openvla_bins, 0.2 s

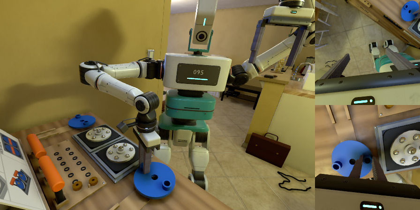R -50 231 557, -7 92 38, -46 -37 81, 30. L 416 -159 539, -7 93 37, -100 -7 0, 128. Base. Camera 1272, 7 -93 -37

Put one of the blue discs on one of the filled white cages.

118 102 128 128 128 128 41 128 128 128 128 128 128 255 128 128 128
